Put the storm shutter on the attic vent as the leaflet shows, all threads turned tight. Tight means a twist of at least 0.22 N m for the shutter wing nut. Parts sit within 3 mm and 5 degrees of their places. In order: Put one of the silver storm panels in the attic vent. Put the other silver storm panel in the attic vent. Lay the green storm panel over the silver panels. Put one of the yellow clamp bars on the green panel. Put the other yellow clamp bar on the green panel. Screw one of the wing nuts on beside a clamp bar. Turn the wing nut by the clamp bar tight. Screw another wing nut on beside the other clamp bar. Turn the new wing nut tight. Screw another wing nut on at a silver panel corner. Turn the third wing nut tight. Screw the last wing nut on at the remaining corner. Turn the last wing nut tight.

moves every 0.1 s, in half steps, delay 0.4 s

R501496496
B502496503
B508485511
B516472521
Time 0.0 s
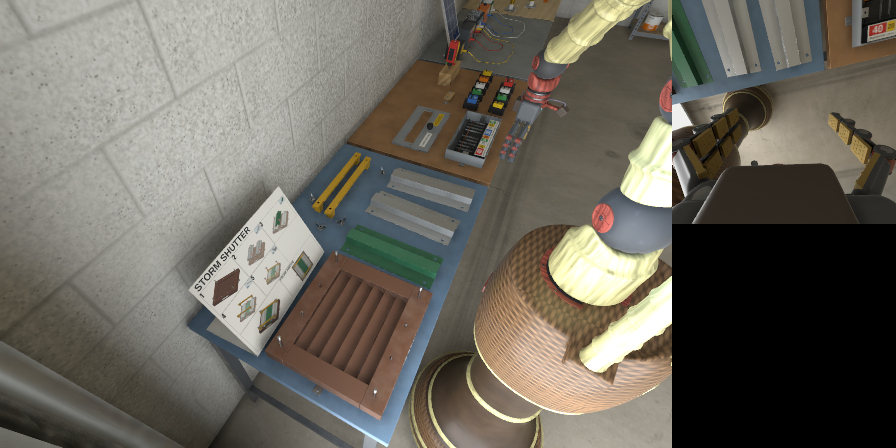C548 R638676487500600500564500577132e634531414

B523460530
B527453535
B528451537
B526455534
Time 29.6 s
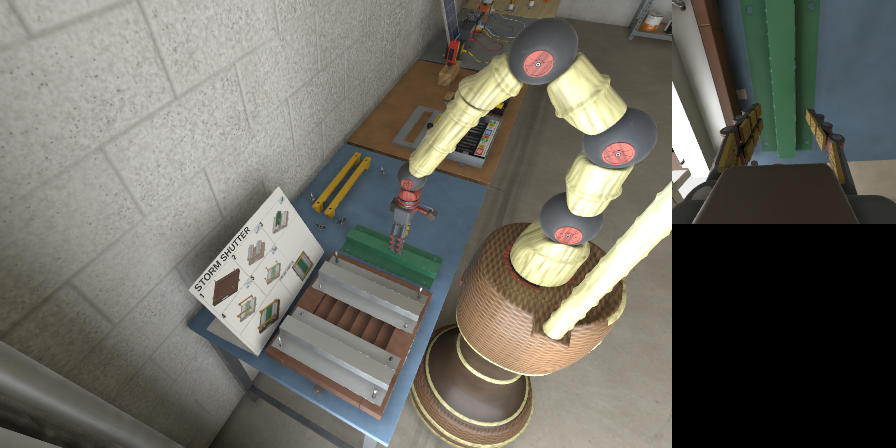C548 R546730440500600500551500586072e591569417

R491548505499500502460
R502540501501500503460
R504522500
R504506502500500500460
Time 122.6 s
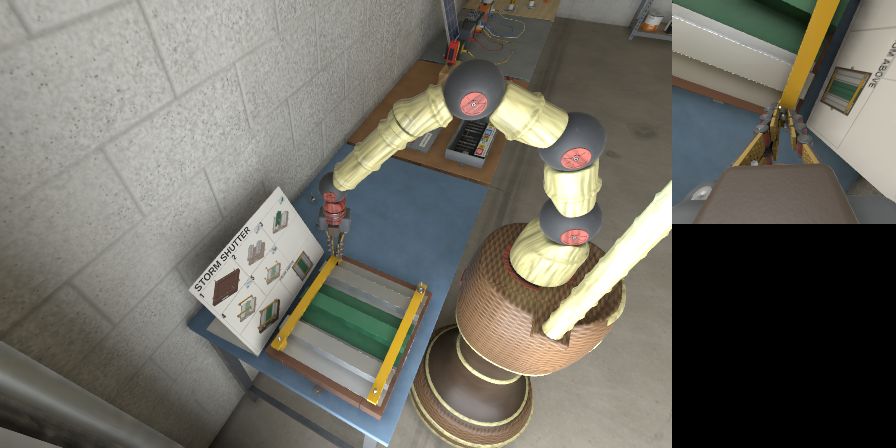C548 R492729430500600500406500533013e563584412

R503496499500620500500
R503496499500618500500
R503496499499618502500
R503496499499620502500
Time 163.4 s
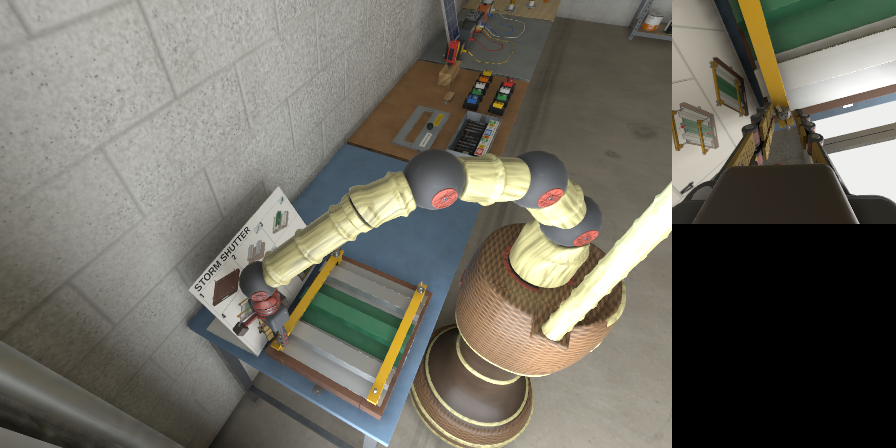C548 R452729357500600500573500432034e541606375

R551476620500440500500
R552484622500438500500
R554488623501438498500
R554488623503438499500
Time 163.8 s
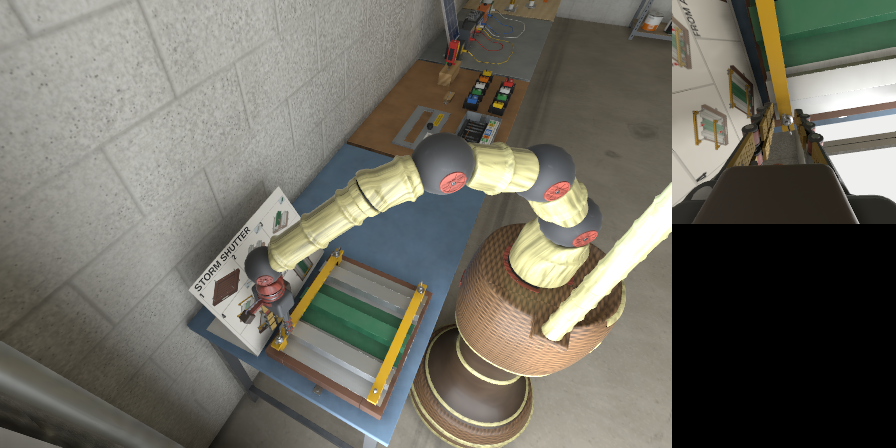C548 R457722369500600500585500448034e547596383

R554486623503438499500
R554486623503438499500
R554486623500438500500
R554488623501438498500
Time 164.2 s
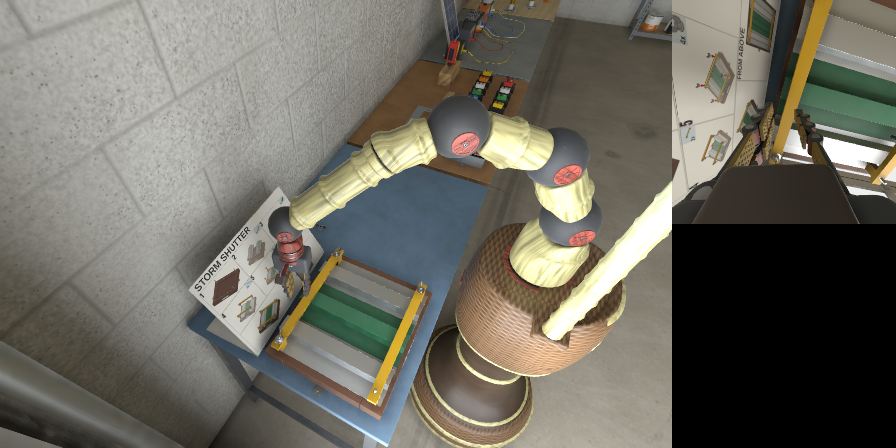C548 R467719395500600499600500490034e555588396

R551492624503438499500
R547496625503438499500
R537500627502438501500
R528508627500440500500
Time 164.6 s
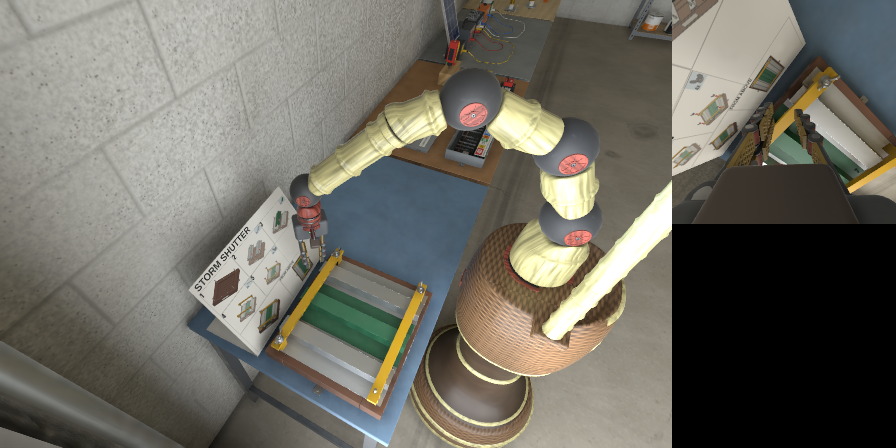C548 R478717421499600499594501535034e562583408

R509526626503448499500
R488542619503456499500
R466562599503466499500
R453574578502478501500
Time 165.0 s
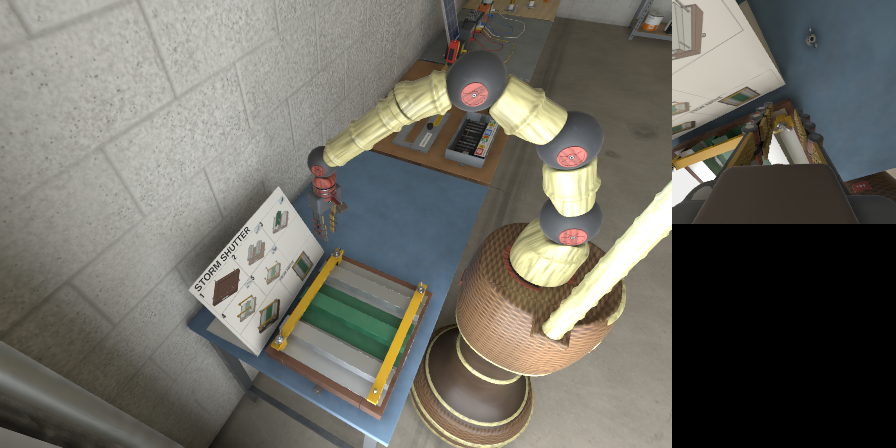C548 R487717447499600499569501572034e565583421

R460572552502486501500
R477556529
R491528511503498503500
hold
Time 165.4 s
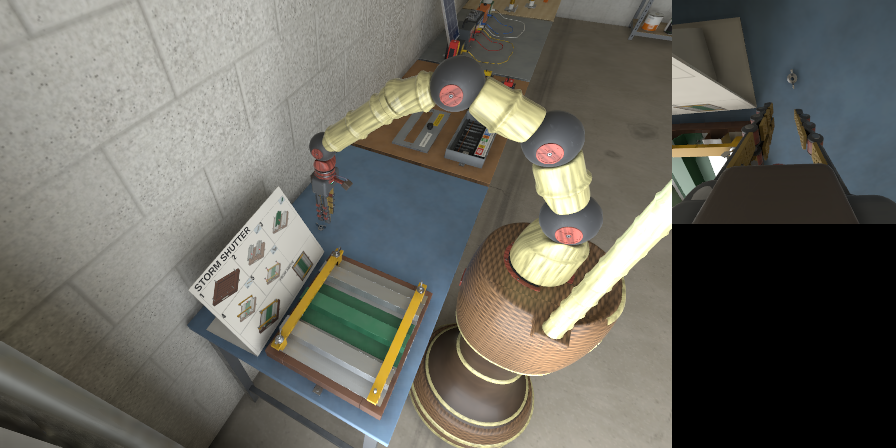C548 R483727470501600499546501589034e556597434

hold
hold
hold
hold
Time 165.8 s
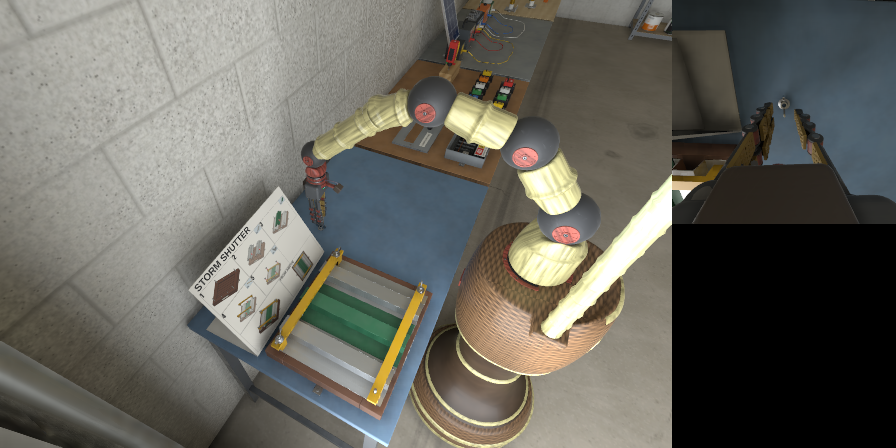C548 R478738476500600500542500591034e553604437

R500498500
R500498500
hold
hold
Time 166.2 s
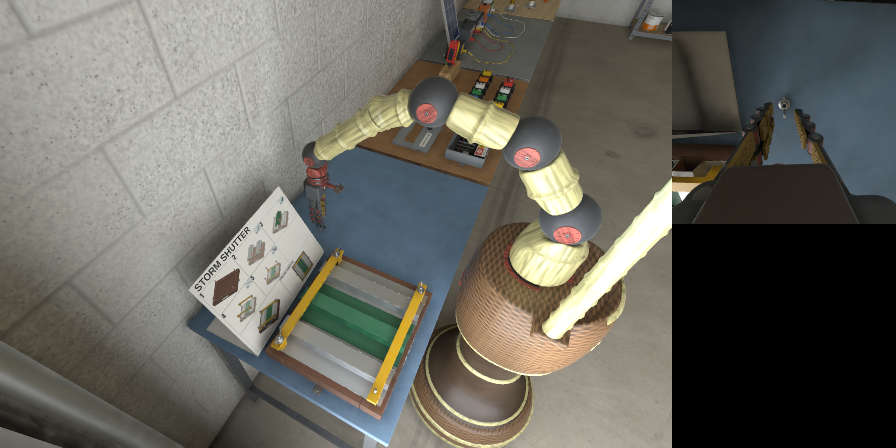C548 R478738476500600500542500591034e553604437

hold
R504522502
R504546502501500498466
R506556502
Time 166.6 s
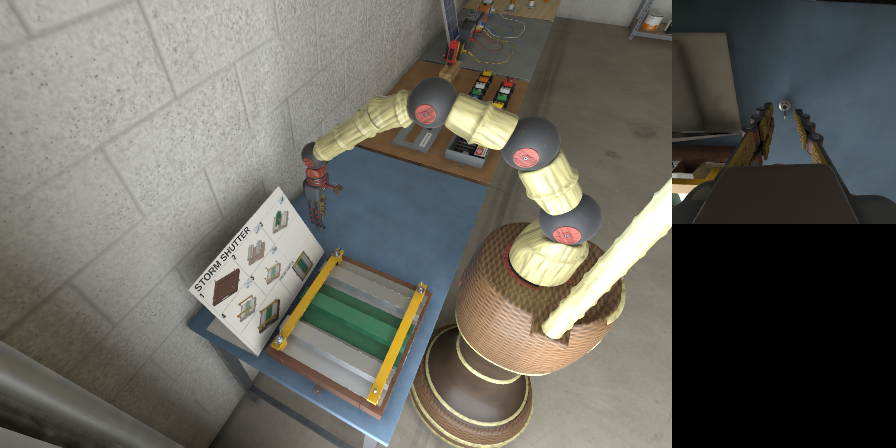C548 R477738476500600500542500591034e552605437

R501544503
R504524502499500502500
R505506498
hold
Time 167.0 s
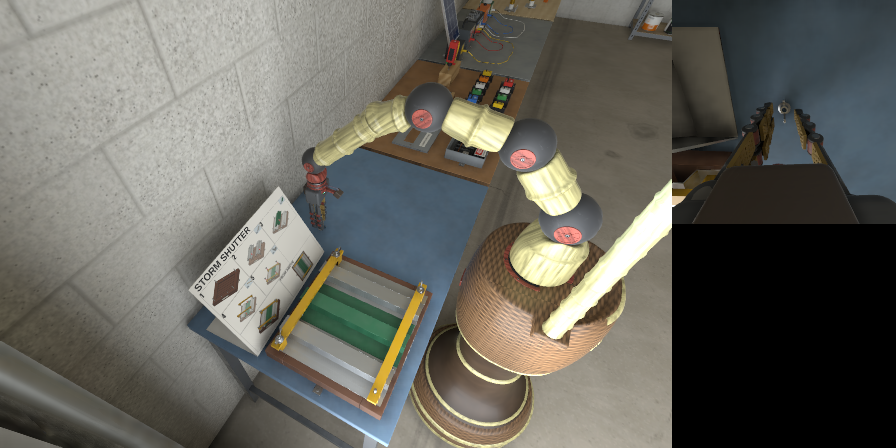C548 R477746476501600500542499591034e550610438

R503496499
hold
hold
hold
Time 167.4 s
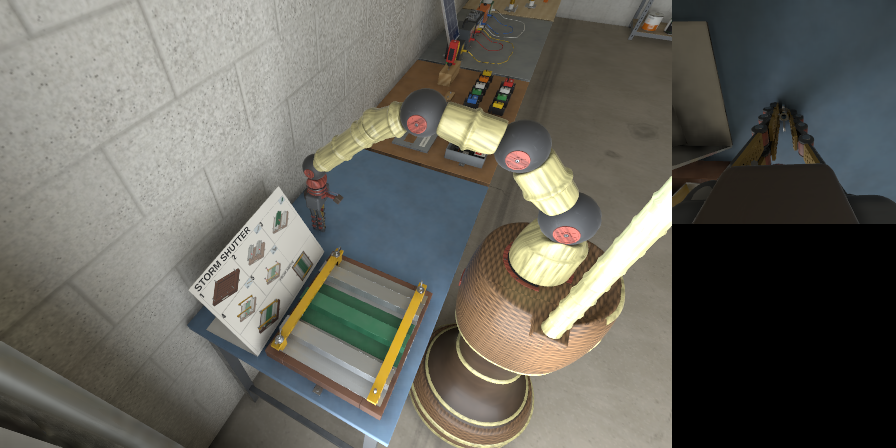C548 R478750476500600500542500591013e549612439

hold
hold
R504496500
R504494500
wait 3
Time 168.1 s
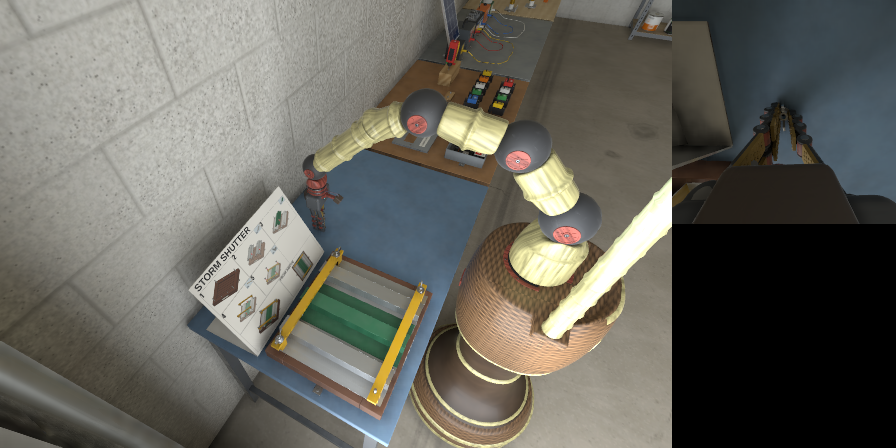C548 R477750476500600500542500591012e549612439

R504472500
R506442496500498500500
R511406485500494500500
R521390466500488500500
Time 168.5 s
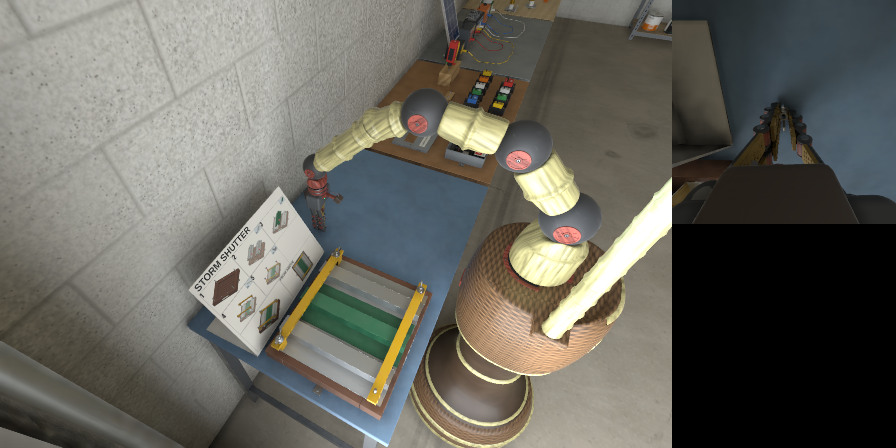C548 R478749476500600500542500591012e549612439

R532392440500478500500
R542410418498470499500
R546438398499462497500
R547458385499456497500
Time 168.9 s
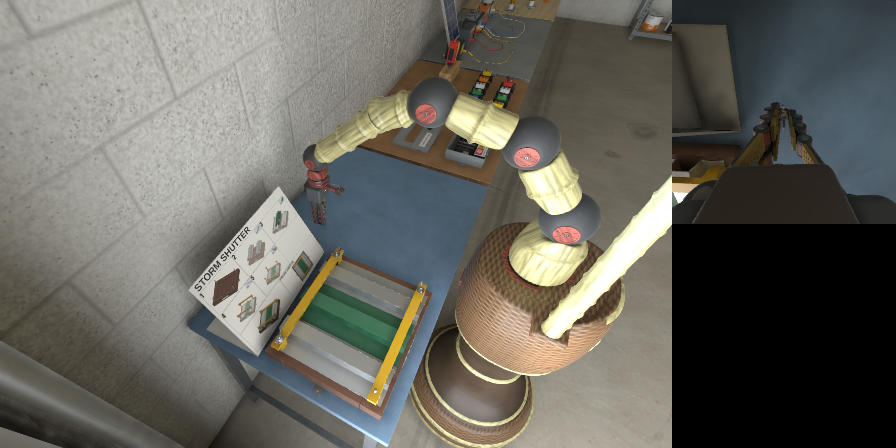C548 R480733473499600500538500593012e555599434

R544476377499452497500
R540480376498448499500
R537486372498446499500
R534488371498444499500
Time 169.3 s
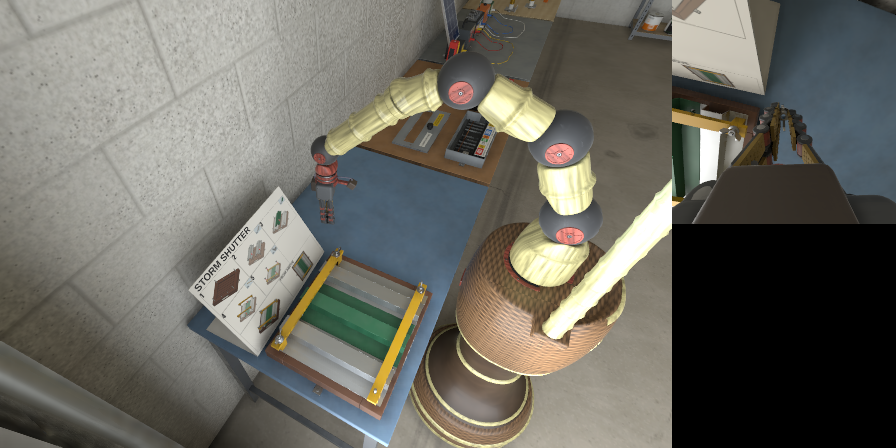C548 R489719452499600501512499599012e565583422

R529492371499442497500
R527496370498442499500
R526498369496442498500
R527498370496440498500
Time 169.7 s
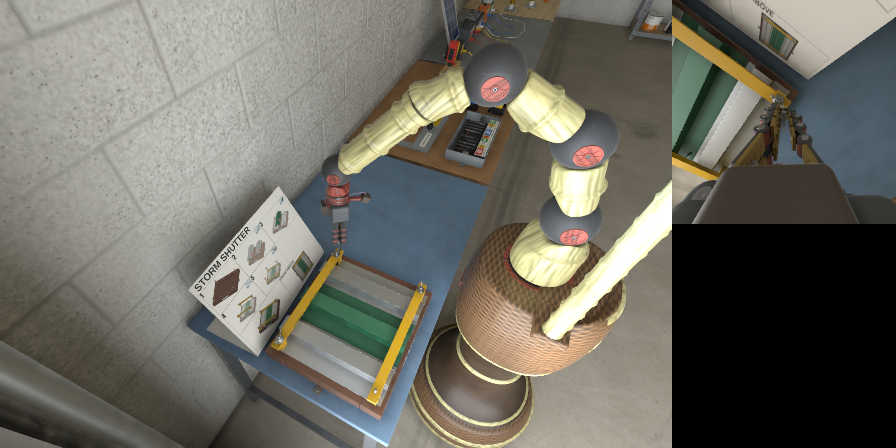C548 R496716426499600501474499597012e572576408

R526496369498440499500
R526498369498440499500
R524498369498440499500
R526498369498442499500
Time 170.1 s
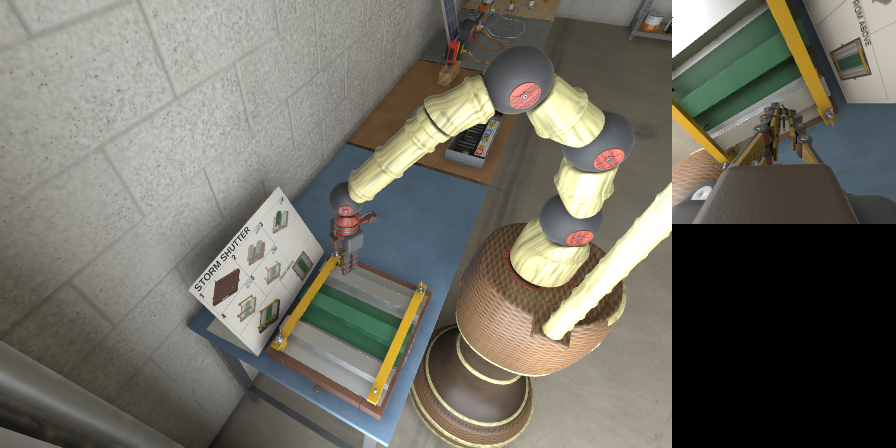C548 R501716399500600501436499577012e576572396

R526498369498442499500
R526498369496440500500
R524498367496440500500
R524498369498442499500
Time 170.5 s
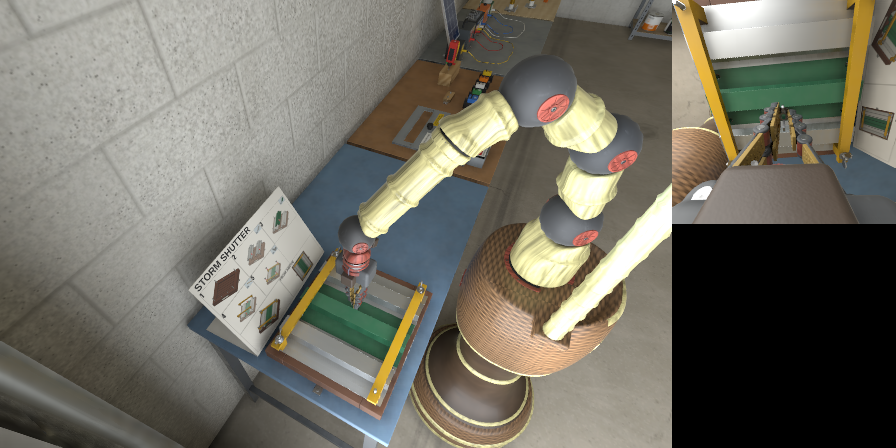C548 R506716371500600502410499544012e578572384

R523498371498442499500
R522498377498444499500
R521498400498454499500
R516496428497468501500
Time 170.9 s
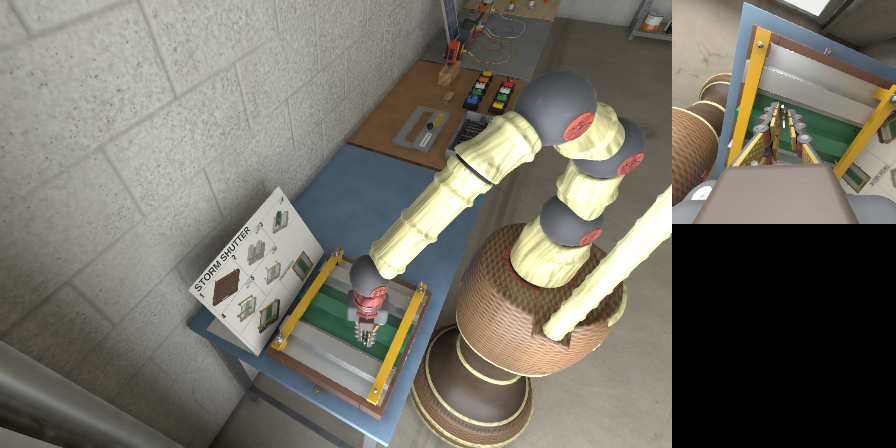C548 R511716344500600501400500503012e580573371

R509496463496482500500
hold
hold
hold
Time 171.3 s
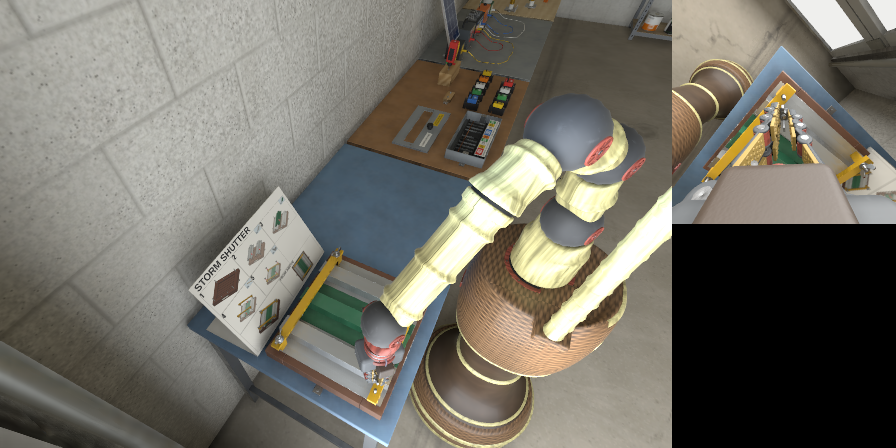C548 R514716322500600501405500470012e580575362

hold
hold
R502508501
R502518505502500501500
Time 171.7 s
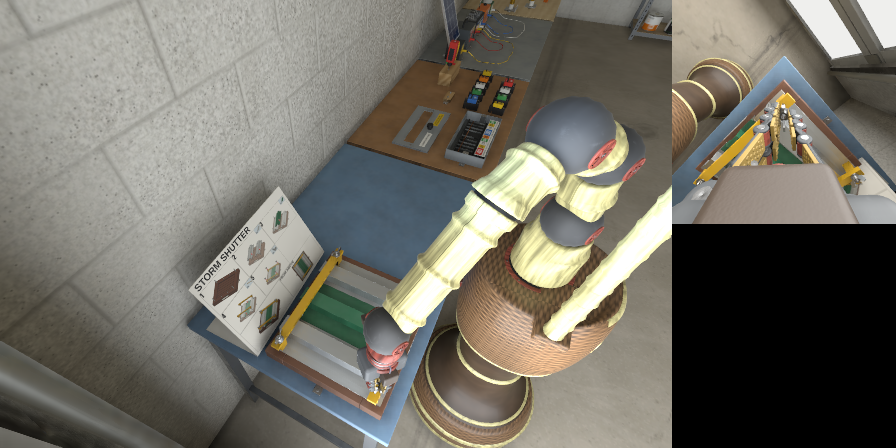C548 R515716321500600499405500467012e580575361

R502526505
R502524505
R505520504
R503514503
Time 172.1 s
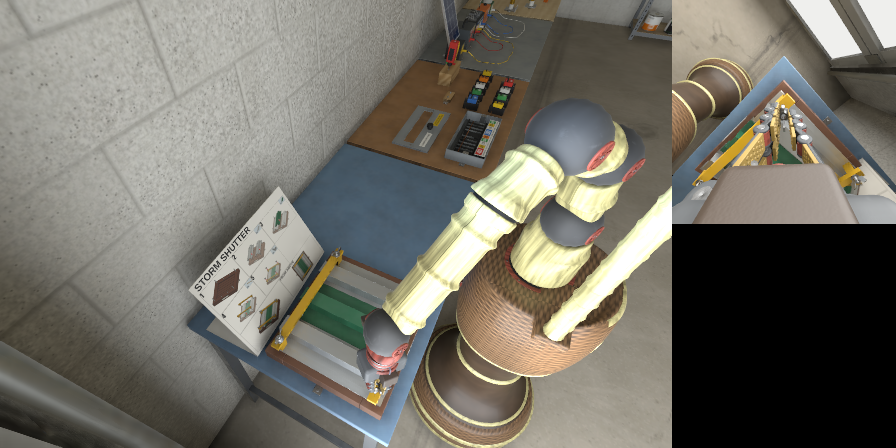C548 R514718321500600500405500467012e579576361

R504506502
hold
hold
R502502501
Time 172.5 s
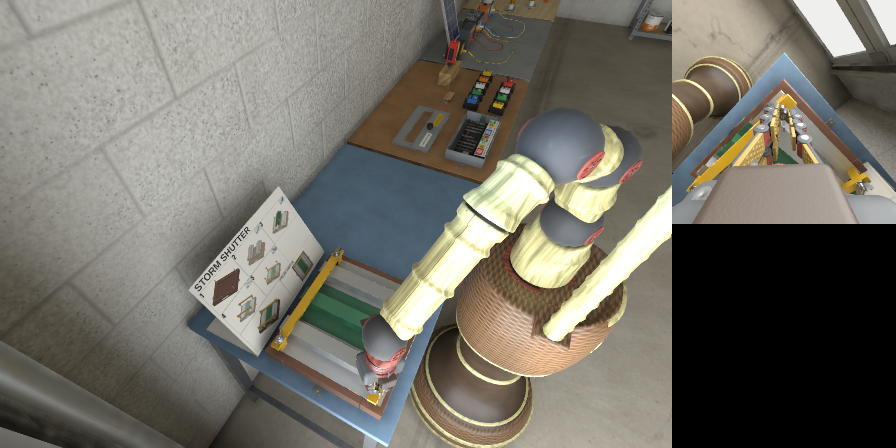C548 R514723322500600500405500467012e577578359

R502508501
R504510502
R504508502498500499500
hold
R502498501
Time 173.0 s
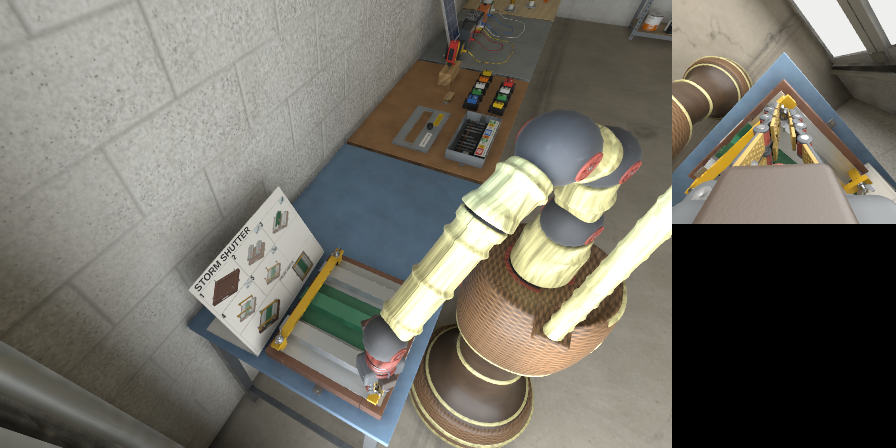C548 R514724322500600500405500467012e577579359

hold
hold
R502502501
R502508501500502500500
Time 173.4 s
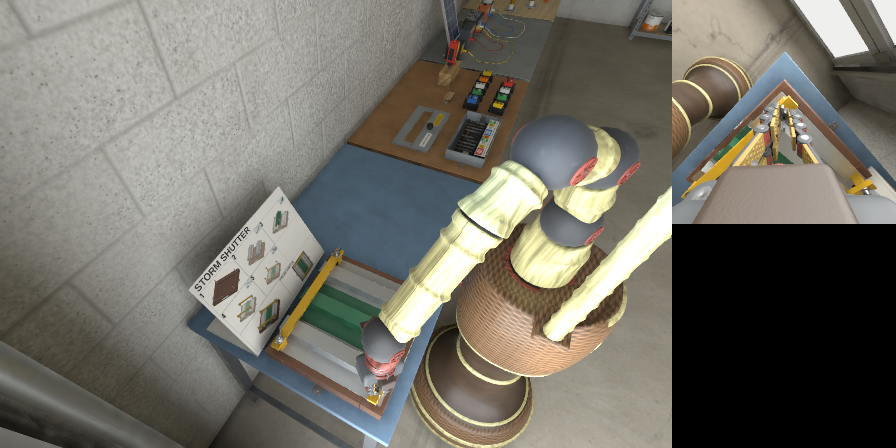C548 R514726322500600500405500467012e576580359

R504508502500512500500
R502504501500526500500
R502500501500548500500
R502500501500572500500
R504500502502592501500
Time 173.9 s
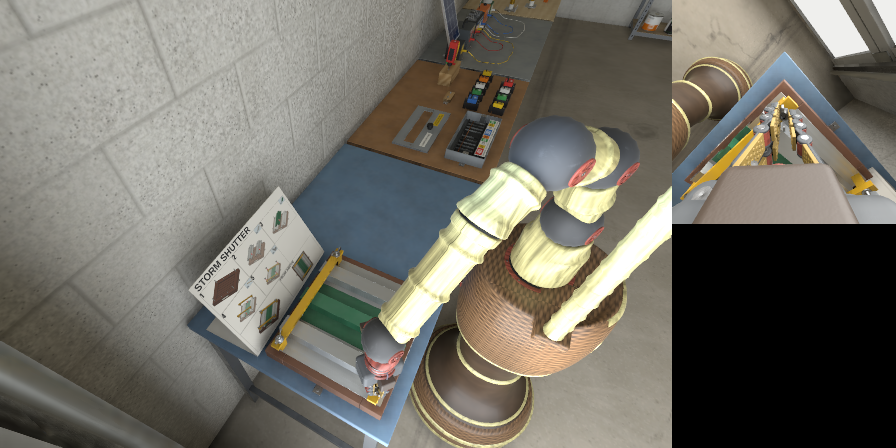C548 R514728322501600500405500469012e575581358

R504500502502606501500
R504498502499614502500
R504498502499616502500
R504498502500614500500
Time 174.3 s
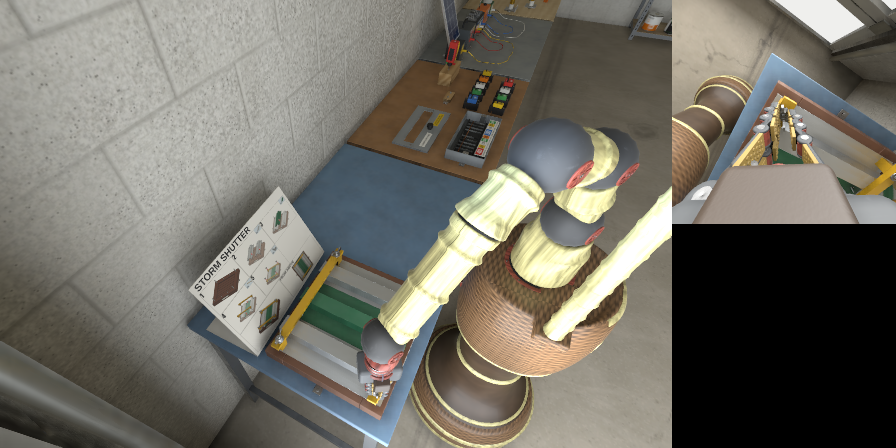C548 R514728322501600500400501509012e575581358

R504496502500612500500
R504496502500614500500
R504496502500614500500
R504496502500614500500
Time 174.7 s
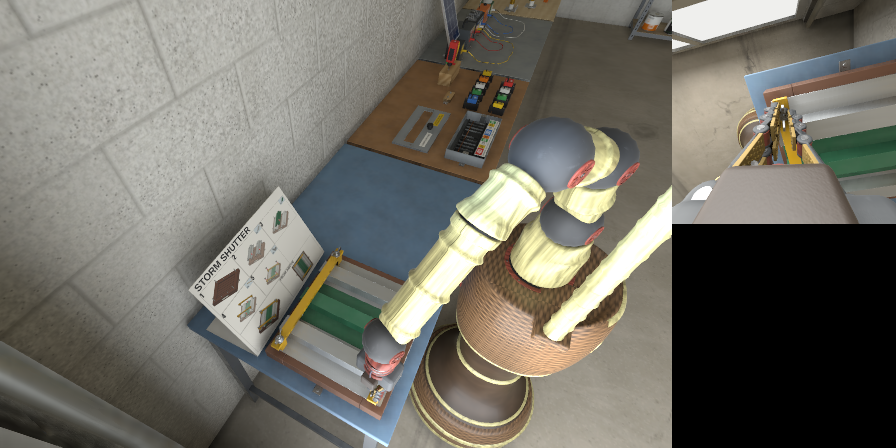C548 R514728322500600500438500579012e575581358

R504494500500614500500
R504494500500612500500
R504494500500612500500
R503494499500614500500
